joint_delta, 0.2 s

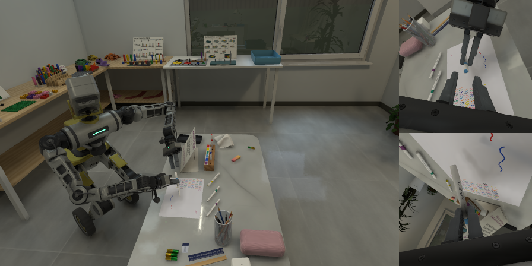R joints 52 5 -57 70 82 -49 93, 514 158 91, 13 86 -49, -77 -22 -60, 10. L joints 61 77 -73 126 62 -36 -29, 460 210 143, 62 -46 -63, -77 -22 -60, 28. Torso joints 38. Base. Camera 1241 -480 919, -57 66 -49, 77 63 -4

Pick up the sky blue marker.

R501500500500500499499491 L498494499495495500502500 B500500500
